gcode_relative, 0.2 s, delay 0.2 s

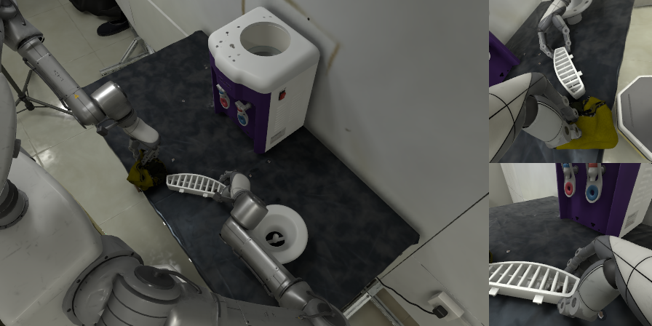R 481 -26 28, -21 53 -82, 93 36 0, 37, tips 14 23 134, 26 78 135, 7 75 135, -12 70 131. L 384 210 86, -28 11 -95, -51 83 24, 1, tips 16 -37 135, 25 -53 135, 7 -54 137, -11 -51 131. Base. Camera 100 -424 1088, 41 32 -85, 64 -77 1

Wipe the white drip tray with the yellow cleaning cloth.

T1 G91 G1 X6.4 Y1.4 Z-0.1 A0.0 B0.0 C10.8 S22.7
T2 G91 G1 X9.4 Y1.1 Z0.7 A0.0 B0.0 C-3.6 S0.0
T2 M100 (thumb) -1.5 8.1 5.5
T2 M100 (index) 1.5 -4.0 2.9
T2 M100 (middle) 0.0 -2.3 1.3
